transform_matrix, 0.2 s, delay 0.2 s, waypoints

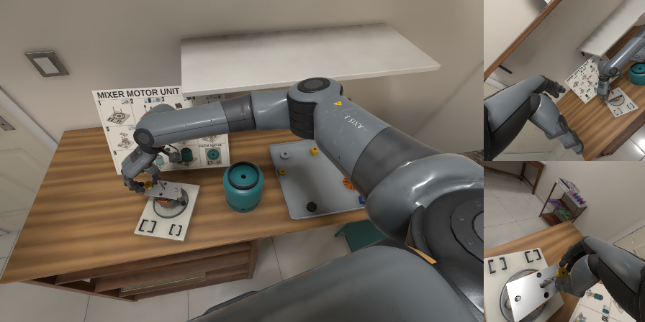R 525 128 1027, 0 0 -100, -13 99 0, 23, tips 16 26 123, 25 67 124, 6 65 123, -13 40 64. L 390 329 1486, 0 1 -100, -94 34 0, 96, tips 17 13 122, 29 -106 123, 6 -107 125, -18 -107 121. Base. Head -20 54. Camera 119 -24 1591, 56 -20 -80, -34 -94 0
right matrix: -0.992 -0.127 -0.004 0.525 -0.127 0.992 0.002 0.128 0.003 0.002 -1.000 1.027; gripper: 0.023; thumb: 0.016 0.026 0.123; index: 0.025 0.067 0.124; middle: 0.006 0.065 0.123; ring: -0.013 0.040 0.064
left matrix: -0.345 -0.939 0.001 0.390 -0.939 0.345 0.007 0.329 -0.007 0.001 -1.000 1.486; gripper: 0.096; thumb: 0.017 0.013 0.122; index: 0.029 -0.106 0.123; middle: 0.006 -0.107 0.125; ring: -0.018 -0.107 0.121
base: 0.000 0.000 0.000
head: -0.343 0.935

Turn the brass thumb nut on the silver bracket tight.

right matrix: -0.785 -0.620 0.000 0.527 -0.620 0.785 -0.004 0.128 0.002 -0.003 -1.000 1.027; gripper: 0.022; thumb: 0.016 0.027 0.123; index: 0.026 0.068 0.124; middle: 0.006 0.066 0.124; ring: -0.013 0.040 0.067
left matrix: -0.345 -0.939 0.003 0.390 -0.939 0.345 0.007 0.328 -0.008 0.000 -1.000 1.486
base: 0.000 0.000 0.001
